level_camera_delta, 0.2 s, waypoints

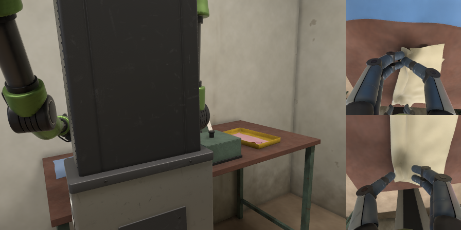R -309 432 873, 1 100 1, 90 -1 44, 34, tips 0 -26 145, 12 25 146, -12 25 146. L -389 451 1031, -1 100 0, 90 1 44, 0, tips 0 5 142, 12 -6 144, -12 -5 144. Base. Camera 474, -1 20 98, 100 4 0

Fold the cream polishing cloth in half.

R502507500500500500501t500500500i500500500m500499500 L500500500500500500501t500483490i500515493m500514493 B500500500
